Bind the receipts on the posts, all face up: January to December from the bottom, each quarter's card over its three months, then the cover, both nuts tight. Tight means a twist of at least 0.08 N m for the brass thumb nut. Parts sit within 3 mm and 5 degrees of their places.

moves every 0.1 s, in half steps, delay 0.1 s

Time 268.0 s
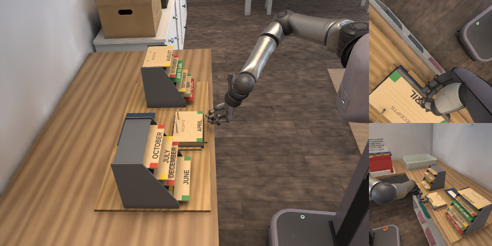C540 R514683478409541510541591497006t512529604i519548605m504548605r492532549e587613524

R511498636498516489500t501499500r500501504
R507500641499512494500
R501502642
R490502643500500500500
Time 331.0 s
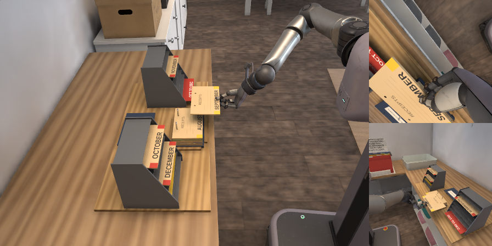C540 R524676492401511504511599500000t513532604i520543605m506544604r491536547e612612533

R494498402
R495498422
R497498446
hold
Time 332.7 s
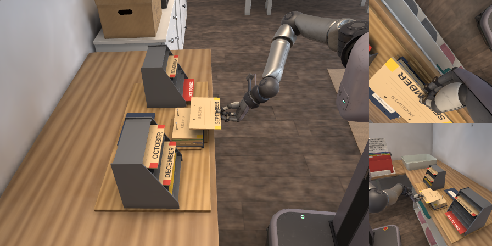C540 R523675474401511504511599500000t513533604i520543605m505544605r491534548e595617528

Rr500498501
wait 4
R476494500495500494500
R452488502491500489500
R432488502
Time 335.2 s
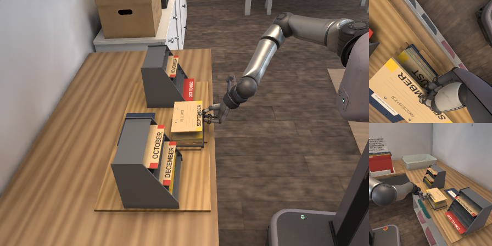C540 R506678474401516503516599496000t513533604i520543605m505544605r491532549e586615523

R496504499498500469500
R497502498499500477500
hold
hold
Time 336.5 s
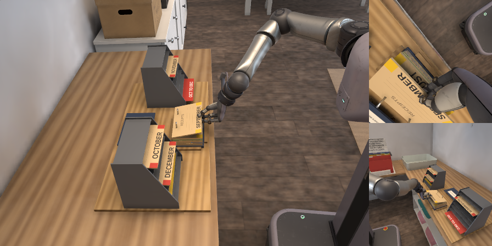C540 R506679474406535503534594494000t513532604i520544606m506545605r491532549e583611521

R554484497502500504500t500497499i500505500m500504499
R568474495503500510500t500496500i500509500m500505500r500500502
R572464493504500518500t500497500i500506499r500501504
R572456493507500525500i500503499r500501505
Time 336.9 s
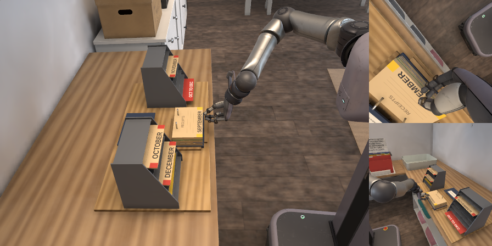C540 R513678474406533503533594495008t513528604i520549606m506549605r491532549e587611524

R561456494507500525500
R550462496506500522500r500501503
R532474496504500515500
hold
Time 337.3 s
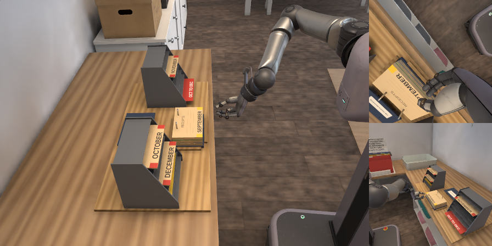C540 R523671474402521504521598498012t513527604i520552605m506551605r491533554e595611528

hold
hold
hold
B500501500
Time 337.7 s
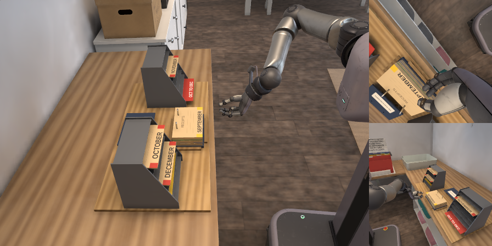C540 R525669473402517504517599499012t513527604i520552605m506551605r491534555e597611529

B499507500
B496519500
B493533499
B491545499
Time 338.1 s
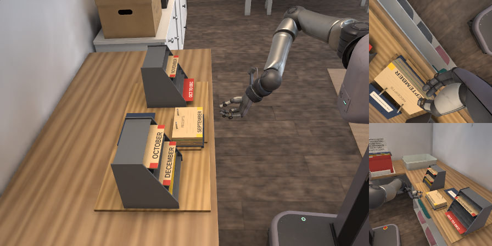C540 R525669470402517504517598499012t513527604i520552605m506551605r491534555e597611526

B489555499
B487561499
B487563499
B487562499
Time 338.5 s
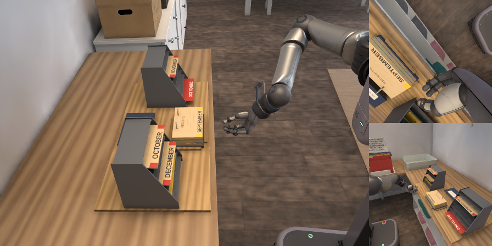C540 R527669445402517504517599499012t513527604i520552605m506551605r491534555e598611504

B488557499
B490550499
B492539499
B494526499
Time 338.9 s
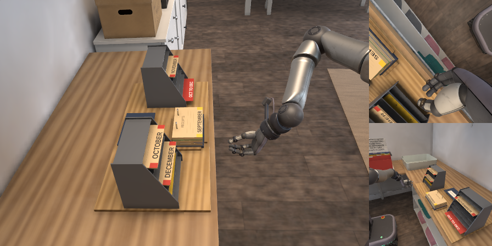C540 R529669422402517505517599499012t513527604i520552605m506551605r491534555e601611480

B497512500
hold
hold
hold
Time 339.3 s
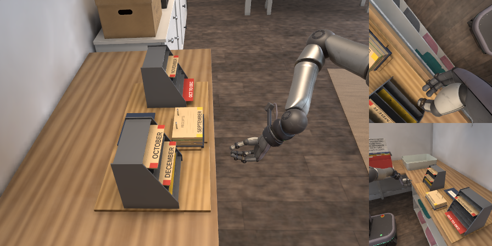C540 R530669418402517505517599499012t513527604i520552605m506551605r491534555e601611472

hold
hold
R500504493496500502500
R500510490491502506500
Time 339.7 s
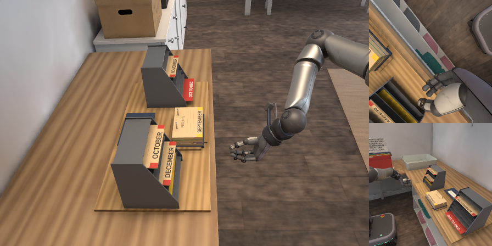C540 R529669418402517505517599499012t513527604i520552605m506551605r491534555e601611473

R499518484485502511500
R499524477478504514500
R498532472473506517500
R499538467468508521500
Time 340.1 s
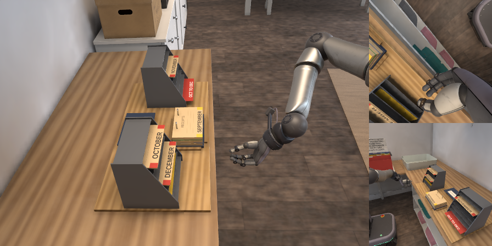C540 R529672415401512505512599490012t513527604i520552605m506551605r491534555e601613472

R499542464462508525500
R499546460461510526500
R499548460461510526500
R500552458462512525500
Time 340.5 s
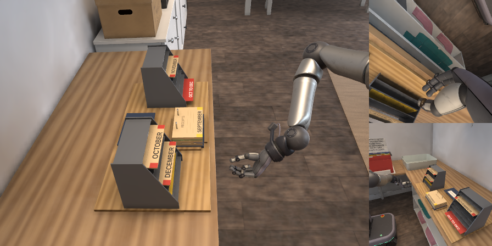C540 R529678410400501509498596470012t513527604i520552605m506551605r491534555e600620471

R499560460462512525500
R499564460466512523500
R500566463470510521500
R501562468476508517500
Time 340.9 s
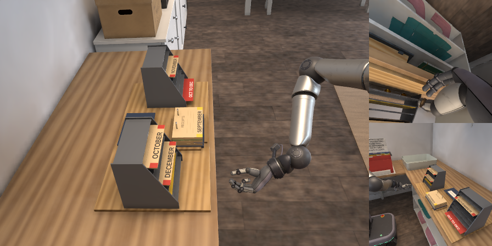C540 R529687404402490517484587453012t513527604i520552605m506551605r491534555e598631466

R501544478
R499524487493502507500
hold
hold
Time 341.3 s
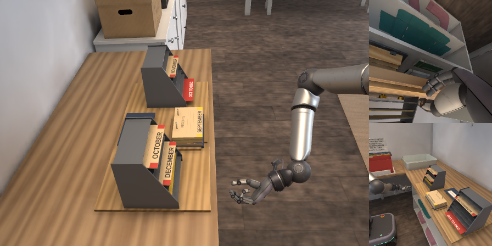C540 R529694401403486520477581446012t513527604i520552605m506551605r491534555e596639461

hold
hold
R501494498502498497500
R503486500506496495500
R503478500514492491500
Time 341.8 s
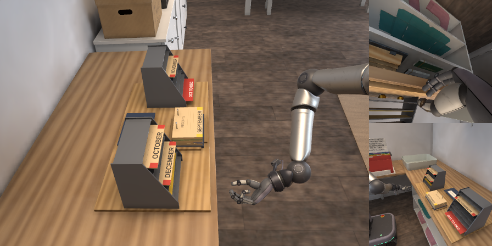C540 R529694401403486520477581446012t513527604i520552605m506551605r491534555e596639461

R503470500518490488500
R500460500526488484500
R499454502530486482500
R491452506536486481500
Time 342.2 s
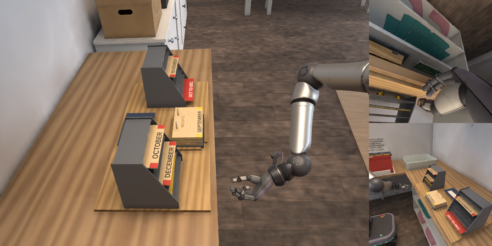C540 R529689401401491514485588454012t513527604i520552605m506551605r491534555e596635463

R480456510539486484500
R460464518541492488500
R442474525543494492500
R426484531542498496500
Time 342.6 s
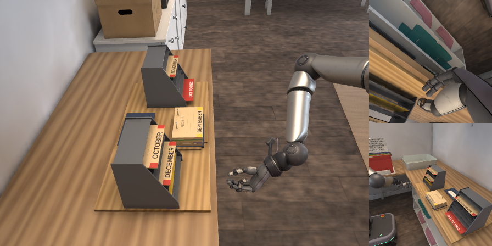C540 R525683403400497506496596473012t513527604i520552605m506551605r491534555e593627465

R421492534540500499500
R426496531535500503500
R437498526528500503500
R458498517519500501500
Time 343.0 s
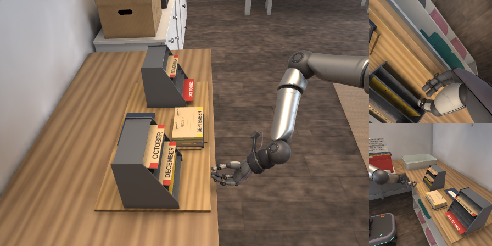C540 R514682408400496504496600492012t513527604i520552605m506551605r491534555e586623462

hold
hold
R498498499502500501500
hold
hold
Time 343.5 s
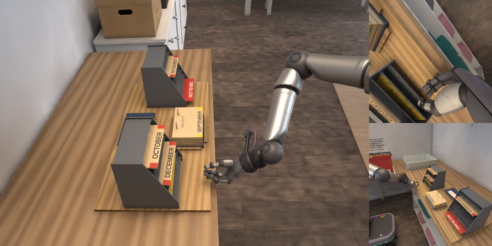C540 R509682410400495504495600500012t513527604i520552605m506551605r491534555e584622460

hold
R505498496513500502500e498508496
R511498495526500504500
R517498493547498510500
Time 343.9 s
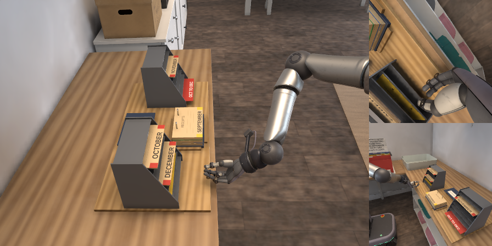C540 R509681410400494504494600503012t513527604i520552605m506551605r491534555e584622460

R524496490565498512500
R531496488584494516500
R535494489603490518500
R538494488613484517500
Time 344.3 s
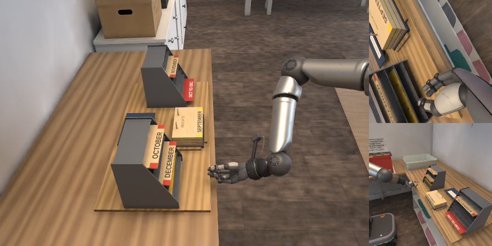C540 R513681409401487498487592538012t513527604i520552605m506551605r491534555e580625456

R540492489618480518500
R537492490617476515500
R535492493618472514500
R529494494617468508500
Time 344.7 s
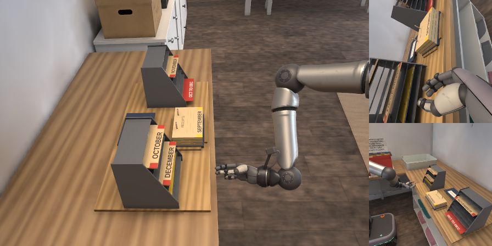C540 R519680407404485477472550582012t513527604i520552605m506551605r491534555e574626448

R525498496616466503500
R518500498616462497500
R513502502615460491500
R508504503615458484500
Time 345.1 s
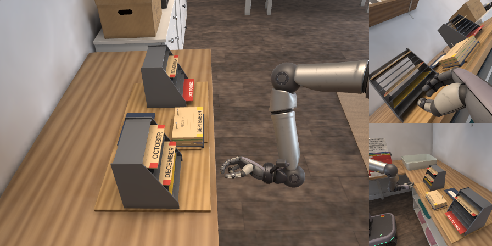C540 R523681406411505454454493589012t513527604i520552605m506551605r491534555e569622444

R503508502612460477500
R499510502611462469500
R497512500610466464500
R494514501609470458500
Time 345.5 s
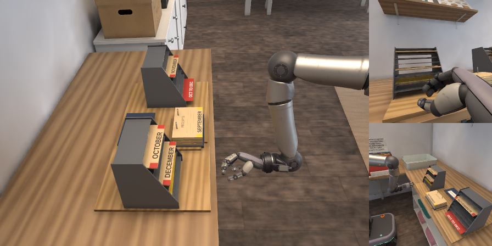C540 R524683406425545451434453558012t513527604i520552605m506551605r491534555e565610439

R493514500607474454500
R494514498596482456500
R495512496582488461500
R498510496564494470500
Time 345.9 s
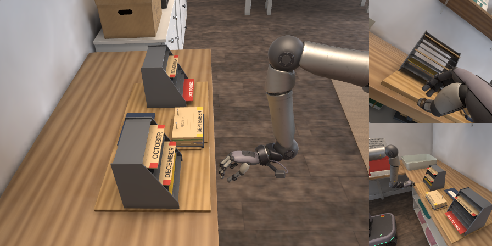C540 R523687407443578475418447522012t513527604i520552605m506551605r491534555e561594428

R497506498546498477500
R498504499529500487500
R501502498516500492500
R501500498
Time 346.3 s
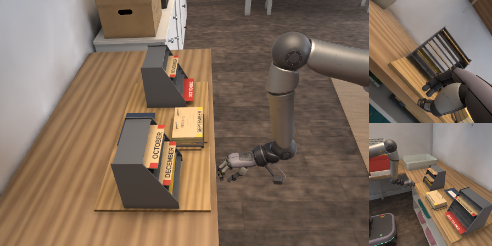C540 R523689407455590500411455504012t513527604i520552605m506551605r491534555e560587418

hold
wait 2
Rt503501500i500504501m500501500
Rt522510498i502519502m500513503r500499506
Rt538526487i503543495m500540503r499507528
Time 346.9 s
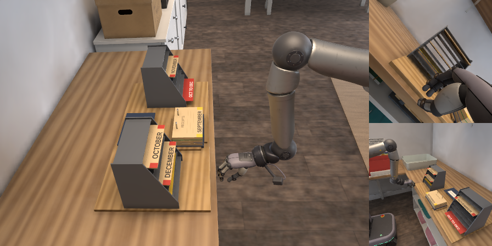C540 R523689407456590502410456503013t514527604i520553605m506551605r491534555e560587416

Rt537539474i502554483m499562490r496542544
Rt517545465i500545477m498555482r494579525
Rt497537469m498536479r495579496
Rt493522481i500510490
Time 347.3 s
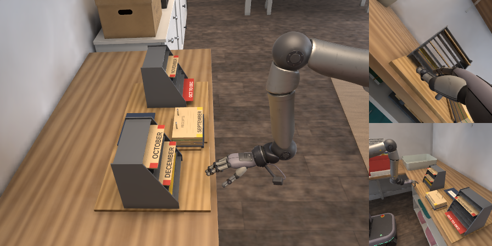C540 R523689407456590502410456503033t557564581i523609593m505611600r487573602e560587416

Rt496509492i500505495m499507493
Rt496504498m500504496r500505495
R488510499t495502500m500502498
R467530501
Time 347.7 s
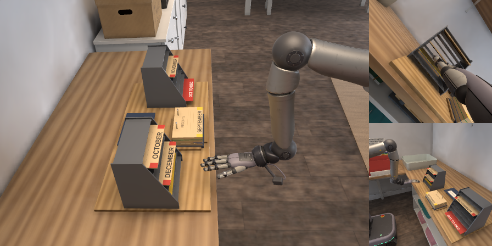C540 R523689407456590502410456503026t551586562i522621582m504628586r485621583e560587416

R447538501499500502500
R437532502i500500499
R440516501
R447504501i500500499
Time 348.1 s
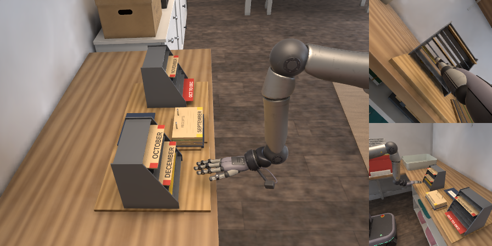C540 R517694408456590501410456504025t546587563i522620582m504629586r485622582e559592416

R460500501
R476498500
Ri500500501
hold
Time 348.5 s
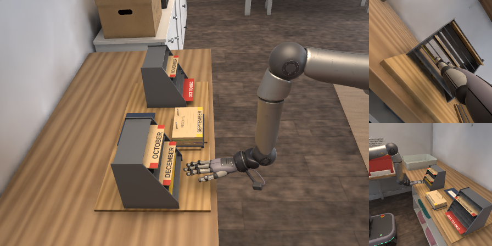C540 R509694408456590501410456504025t546587563i522620581m504629586r485622582e559593416

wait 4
R503498500
hold
hold
hold
R464500501
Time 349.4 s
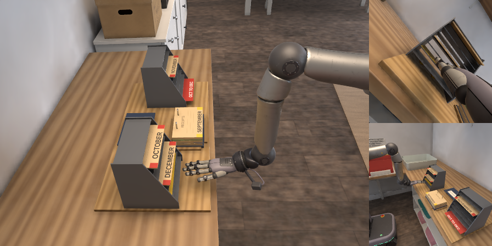C540 R509694408456590501410456504025t546587563i522620582m504629586r485622582e559593416

R433500504501500498500
R427500502
R447500501
R473506500
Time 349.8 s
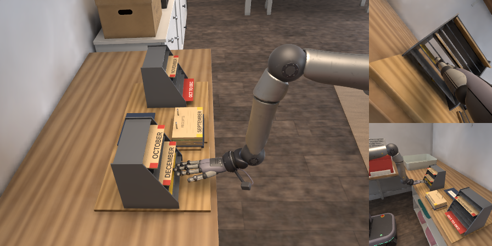C540 R501695408457590501410457503025t546587563i522620582m504629586r485622582e559594416

R490510500
R497512500
R501510498
R507504497i500501499
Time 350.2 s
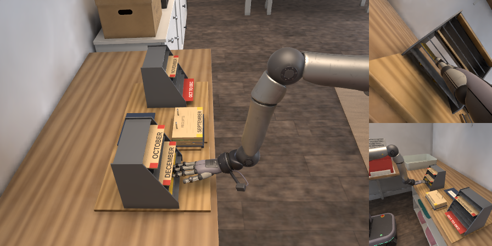C540 R498696409457590502410457503025t546587563i522621582m504629586r485622582e558596415

R514502498i500501499
R520502497
R521500498i500499501
R517500497
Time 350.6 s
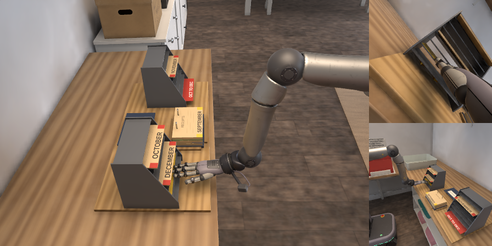C540 R500697408456590502410456503026t546587563i522622580m504630584r485622581e558597415

R510498500m500498503
R506490499
R501482498
R494480498m499498502
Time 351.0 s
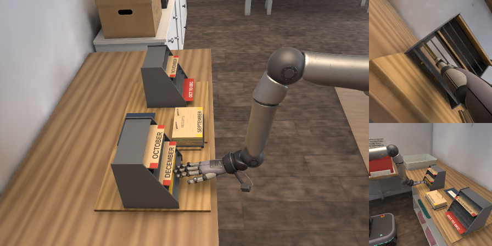C540 R502696409456590502410456503025t546587563i522621581m504629586r485622582e558596415

R487486498m499500500
R483494500m500501499
R480498500
R486506499
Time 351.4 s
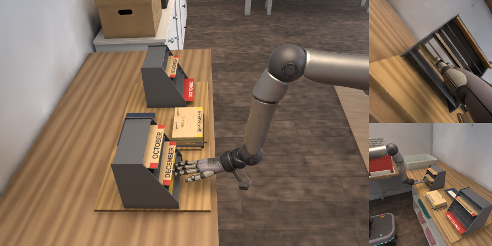C540 R500694408456590502410456503025t546587563i522621581m503629586r485622582e559594415

R493512500m500500499
R498514499m500501499
R501512498m500500499
R507504497
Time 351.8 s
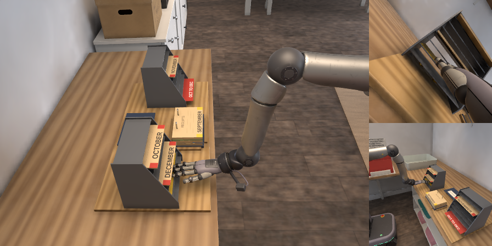C540 R498696409457590502410457503025t546587563i522621581m504630585r485622582e558596415

R514502498m500500499
R521502498m500499501
R521500498
R516500499m500500501
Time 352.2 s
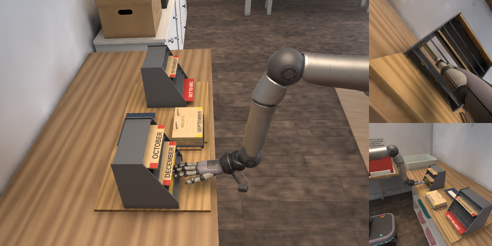C540 R500697408456590502410456503026t546587563i522621581m504630584r485622581e558597415

R508496499m500499502
R506490499m500498503
R501482498m500498502
R496482499m500498502
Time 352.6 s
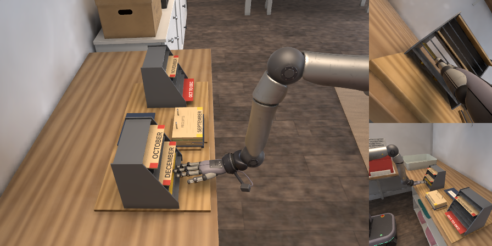C540 R502696409456590502410456503025t546587563i522621581m504629585r485622582e558596415

R488486499m500499500
R483492500m500501499
R480498500m500501499
R484506498
